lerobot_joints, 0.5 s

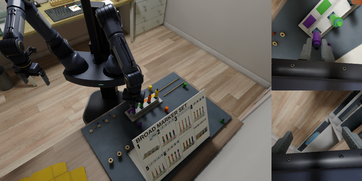R joints -29 8 -16 101 -18 78 18, 390 -201 1077, 0 0 -100, 0 100 0, 110. L joints -44 33 -75 103 16 58 -38, 418 322 968, 0 0 -100, 10 100 0, 19. Torso joints 495. Base. Camera 905 366 1726, -62 -4 -78, -9 100 2
{"right_j1.pos": -29.0, "right_j2.pos": 7.6, "right_j3.pos": -15.5, "right_j4.pos": 100.6, "right_j5.pos": -17.9, "right_j6.pos": 77.6, "right_j7.pos": 18.2, "right_grip.pos": 100, "left_j1.pos": -43.9, "left_j2.pos": 33.3, "left_j3.pos": -74.6, "left_j4.pos": 103.3, "left_j5.pos": 16.3, "left_j6.pos": 58.2, "left_j7.pos": -38.5, "left_grip.pos": 18, "t1.pos": 495.1, "forward.pos": 0.0, "left.pos": 0.0, "turn_left.pos": 0.0}

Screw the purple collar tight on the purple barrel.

{"right_j1.pos": -29.0, "right_j2.pos": 7.6, "right_j3.pos": -15.5, "right_j4.pos": 100.5, "right_j5.pos": -17.9, "right_j6.pos": 77.7, "right_j7.pos": 18.3, "right_grip.pos": 100, "left_j1.pos": -37.4, "left_j2.pos": 25.7, "left_j3.pos": -61.6, "left_j4.pos": 103.2, "left_j5.pos": 4.1, "left_j6.pos": 56.6, "left_j7.pos": -77.1, "left_grip.pos": 16, "t1.pos": 494.6, "forward.pos": 0.1, "left.pos": -0.1, "turn_left.pos": 0.0}
